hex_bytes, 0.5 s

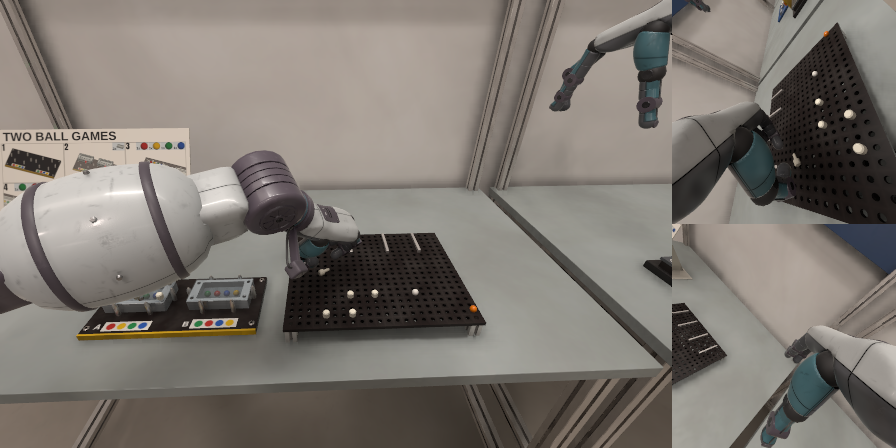R 455 109 565, 0 100 0, -39 0 92, 119, tips 21 -14 152, 30 130 154, 6 130 155. L -26 381 496, -21 90 39, -86 2 -51, 14, tips 24 -33 133, 26 -82 136, 9 -54 93. Base. Head -23 31. Camera 1247, 0 52 86, 100 0 0

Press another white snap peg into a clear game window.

8008008008008008000008008008008008008008008008007E37FD7BD810834789EC28018047FA80080D800800800800800800800800800
